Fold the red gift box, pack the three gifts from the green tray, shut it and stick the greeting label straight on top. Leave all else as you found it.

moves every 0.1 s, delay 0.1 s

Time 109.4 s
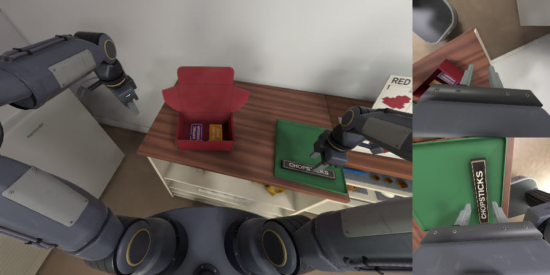C555 R595635320500600499475500403048e575531259 L429606360500600509430493572033e420532278 E500555

hold
hold
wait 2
R498499500
hold
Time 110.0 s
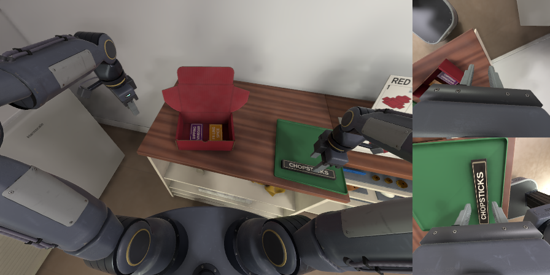C555 R595635320501600500475500403048e575531259 L429606360500600509430493572033e420532278 E500555

hold
R499500499
hold
R500502499
R501514498500500501500
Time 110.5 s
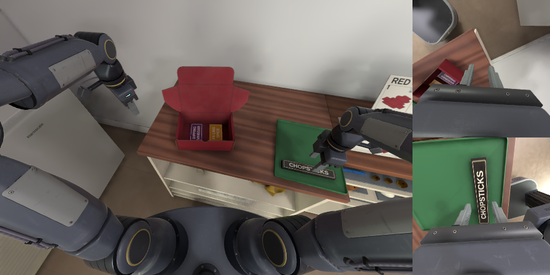C555 R594635320501600500475500403048e575531259 L429606360500600509430493572033e420532278 E500555

R501528496
R501530497
R501524498501500500500
R500512499
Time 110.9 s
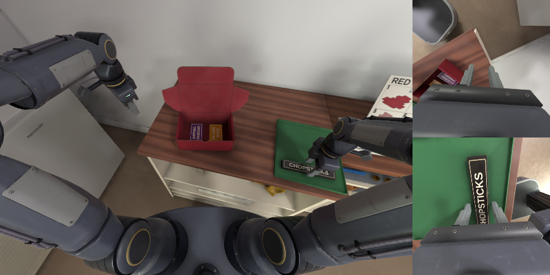C555 R595645319500600499475499403048e574531267 L429606360500600509430493572033e420532278 E500555

hold
R500499499
R500500499500500500497
hold
hold
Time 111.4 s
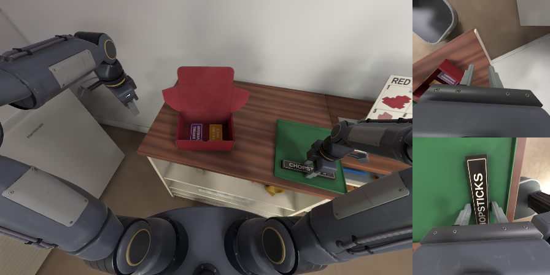C555 R595647319500600500475500403048e574532270 L429606360500600509430493572033e420532278 E500555

hold
R500499499500500500497
hold
R500499499500500500497
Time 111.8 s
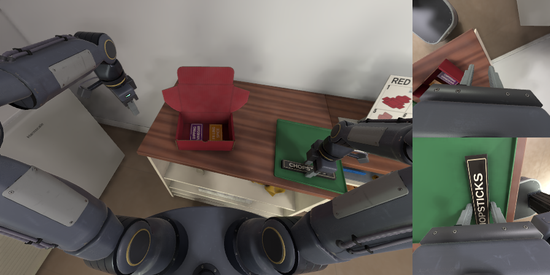C555 R595647319500600500475500403042e574532270 L429606360500600509430493572033e420532278 E500555

hold
R499499499500500500497
hold
R500499499500500500497
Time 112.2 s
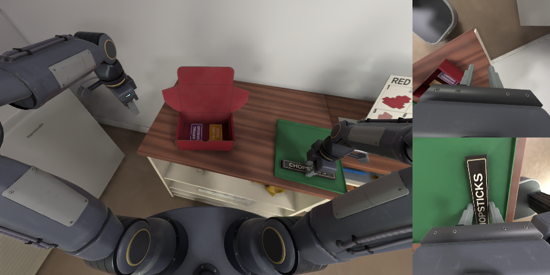C555 R595647319500600500475500403036e574532270 L429606360500600509430493572033e420532278 E500555

hold
R500496500
R497478500
R492459500501499500500
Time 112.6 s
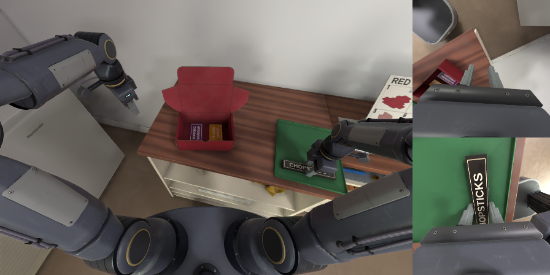C555 R594644319499600500475500403035e574531266 L429606360500600509430493572033e420532278 E500555

R477457499501496500500
R462466499500493500500
R453476500499492500500
R449480501499492500500
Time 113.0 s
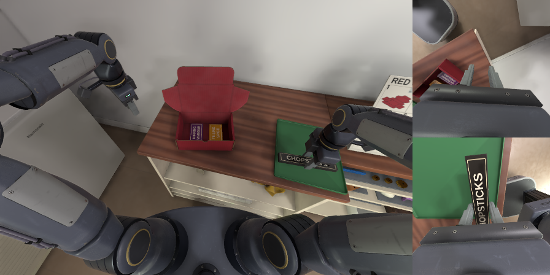C555 R581629319500600500483500401035e577532251 L429606360500600509430493572033e420532278 E500555

R447482502500492500500
R448484503500492501500
R449488509500493501500
R449491517500495501500
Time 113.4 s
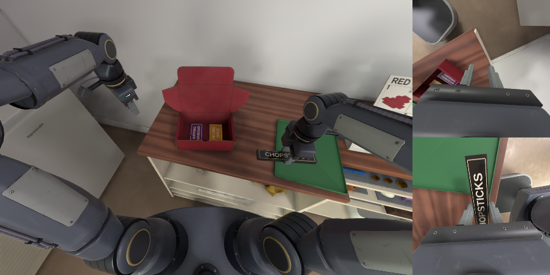C555 R559622322500600500495500400035e577532253 L429606360500600509430493572033e420532278 E500555

R451496523
R453499528
R454500530e472495541
R455500530501499500500
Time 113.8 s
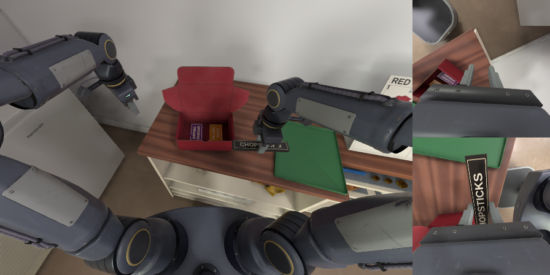C555 R541621331500600500496500400035e572530264 L429606360500600509430493572033e420532278 E500555

R454500531501499500500
R456500530
R455500531
R455500530
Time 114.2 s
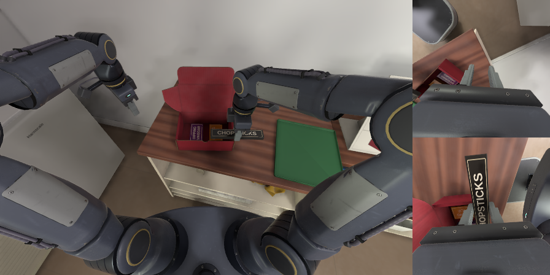C555 R522622344500600500497500400035e558530281 L429606360500600509430493572033e420532278 E500555

R454501530500499501500
R456502527
R458506520
R464509511
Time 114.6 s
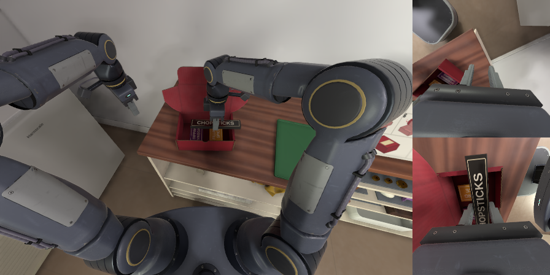C555 R503623357500600499498499400035e545535295 L429606359500600509430493572033e420532278 E500555

R479506504
R493502501e491502501
Re496499498
hold
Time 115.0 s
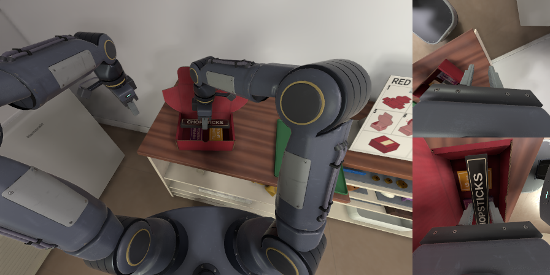C555 R495625359500600500498500400035e537538299 L429606359500600509430493572033e420532278 E500555

hold
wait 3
R502498498
hold
hold
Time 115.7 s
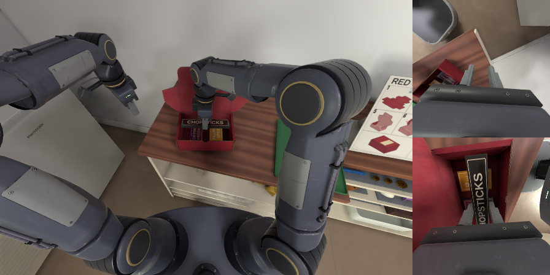C555 R495625359499600500498500400035e537537299 L429607359500600509430493572033e421532278 E500555

hold
R500515499
R500530499
R500535499
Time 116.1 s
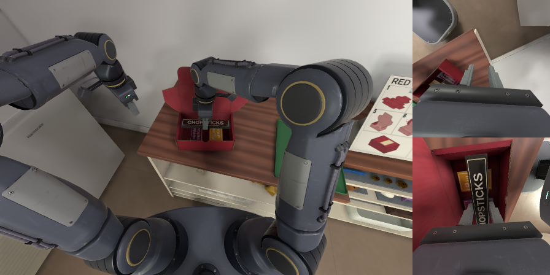C555 R495629359500600500498500400035e536539301 L429607360500600509430493572033e420532278 E500555

R500531499
R500524499
R500517499501500500512
R501509499
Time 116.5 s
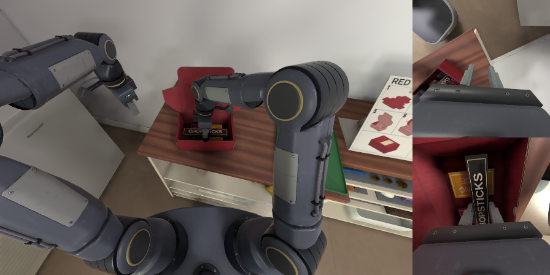C555 R495642358500600500498500400035e534542304 L429607359500600509430493572033e420532278 E500555

hold
hold
hold
hold
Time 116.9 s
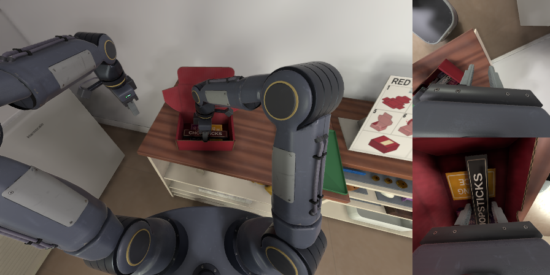C555 R495643358500600500498500400047e533542305 L429607359500600509430493572033e420532278 E500555

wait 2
R501478499 L506498504501506497500
R502457499500500500486 L511497510502511493500
R510449499 L513496512502513492500
R520454498 L513496512502514492500
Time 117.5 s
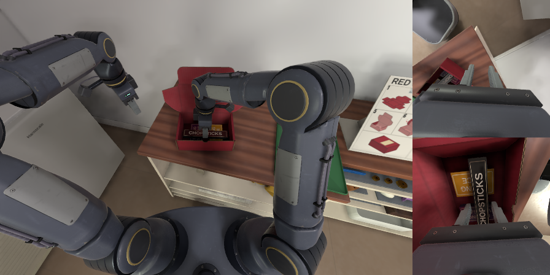C555 R496632358500600500498500400047e538538300 L432606362508599511438496578033e420533280 E500555

R531461497500501500500 L513497512502514492500
R539466497 L513497512503513491500
R543470497499501500500 L513496512503513491500
R543472497499501500500 L512496511502513491500
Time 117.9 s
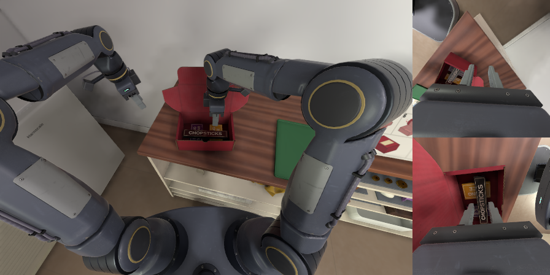C555 R509616358499600501497501400033e549533292 L437605368522597511454500589033e419535285 E500555

R544471497500501500500 L512496511502514491500
R544471498500501499500 L512496511503514492500
R541470505 L513496511503513492500
R535470514500500500500 L513496511502513492500
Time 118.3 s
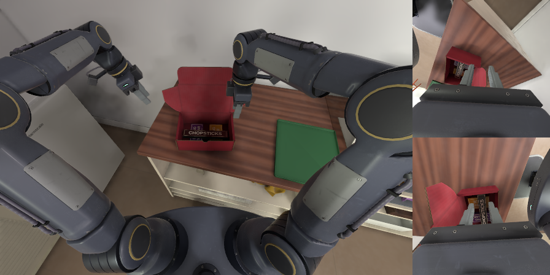C555 R527604357500600500496500400033e557532286 L442603373535593508473502596033e418538292 E500555

R524475528500498502500 L512496511502513491500
R513482539500498503500 L512496511502513491500
R503493542500498505500 L512496511503513491500
R496501536500499506500e488516533 L510497510502512493500
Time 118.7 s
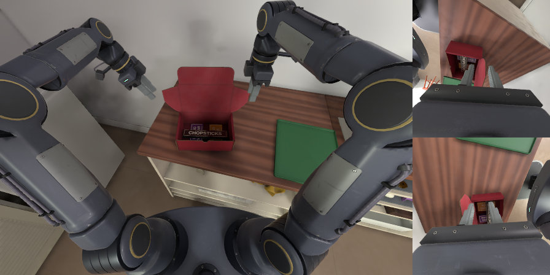C555 R536595368497600500497500400033e557534292 L446602377547588503490502600033e417542298 E500555

R496502522e491511521 L507497505502508495500
R498500507501500502500e497504507 L503498501501503498500
L501498498
R501499498
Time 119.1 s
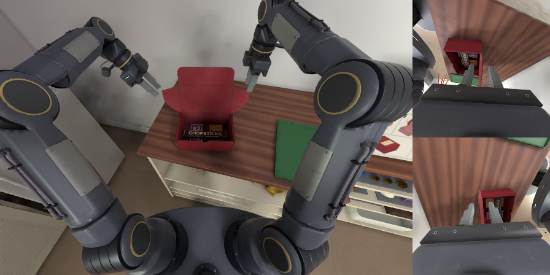C555 R535595378491600500499500400033e554539301 L449601380553585499502499600033e416545302 E500555

hold
hold
L500499499
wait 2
R499499499
hold
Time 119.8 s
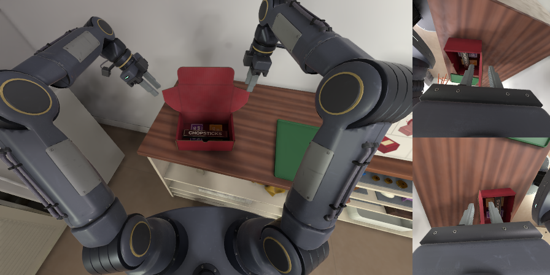C555 R535595378491600500498500400033e554538301 L449601380553585499502499600033e416545302 E500555

hold
hold
R500513500 L507511499
R499526501500501499500 L514522499499500500500
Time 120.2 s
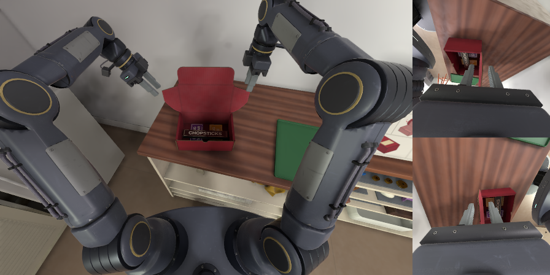C555 R534597379491600500498500400033e554539301 L450603380553585500502499600033e416546303 E500555

R499529501 L515524499
R499521500 L511518499
R500512499 L507510498
hold
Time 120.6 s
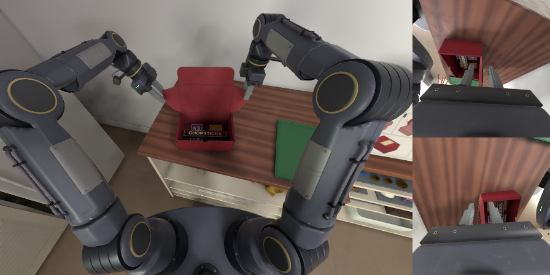C555 R534607379492600500498500400033e554539302 L455611380553585498502500600033e417547304 E500555

hold
R500499499500500500467 L500499499500499500467
hold
hold
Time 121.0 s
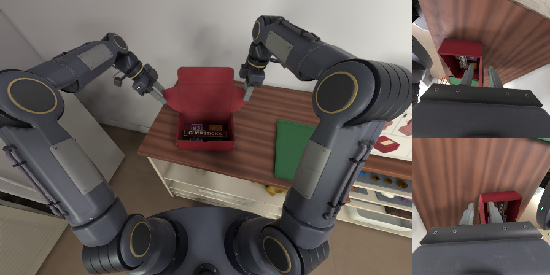C555 R534607379492600500498500400033e554539302 L455611380553585499502500600033e417546304 E500555

hold
hold
hold
hold
